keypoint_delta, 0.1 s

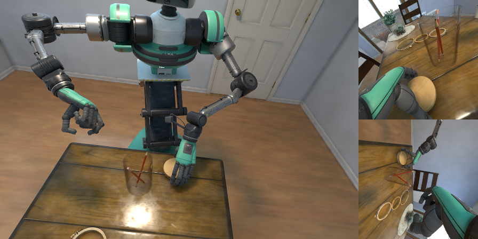R -240 436 381, 5 61 -79, 99 7 12, 17, tips 17 24 106, 17 69 108, 7 44 74, -10 40 66, -22 39 59. L 51 665 446, -23 97 1, 6 1 100, 96, tips 15 17 121, 21 -109 123, 4 -110 124, -13 -112 119, -28 -108 100. Camera 688, 7 67 74, 99 -11 0

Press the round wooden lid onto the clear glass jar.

R500500500496500499505500501t500500500m500500500r500500500l500500500 L500500500500500495500500505t500489504i500514503m500513502r500512502l500510505
